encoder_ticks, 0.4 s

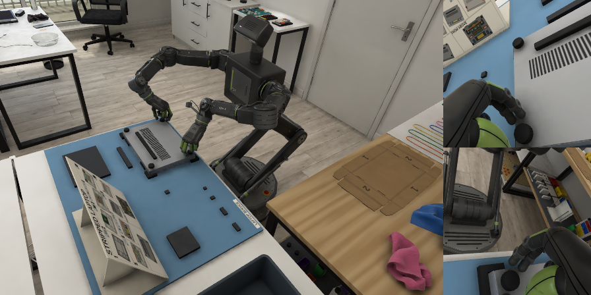R joints 94 31 -99 70 132 -94 -105, 473 -146 60, 0 1 -100, -79 61 0, 36, tips 15 21 124, 24 72 126, 6 72 125, -10 40 66, -22 39 60. L joints 109 38 -113 121 60 -81 107, 470 148 59, 0 0 -100, -94 -33 0, 35, tips 15 -21 124, 24 -72 125, 6 -72 125, -10 -40 66, -22 -39 59. Torso joints 255. Base. Camera 983 1070 954, -46 -62 -64, -83 55 7
3121,2400,918,2847,3547,984,858,36,15,21,124,24,72,126,6,72,125,-10,40,66,-22,39,60,3286,2480,757,3422,2732,1130,3264,35,15,-21,124,24,-72,125,6,-72,125,-10,-40,66,-22,-39,59,255,0,0,2048

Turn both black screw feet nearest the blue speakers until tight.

3111,2317,924,2777,3483,841,648,36,15,22,124,24,72,126,6,72,125,-10,40,66,-21,39,59,3258,2388,784,3350,2819,969,3488,35,15,-21,124,24,-72,125,6,-71,125,-10,-40,66,-21,-39,58,257,0,0,2048
